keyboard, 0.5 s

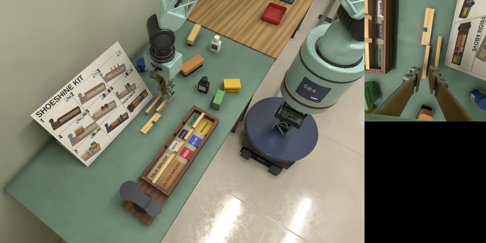R -70 918 649, 0 100 0, -82 0 57, 19. Camera 1814, 0 88 48, 100 0 0

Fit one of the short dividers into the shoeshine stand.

> d1 f35 w2
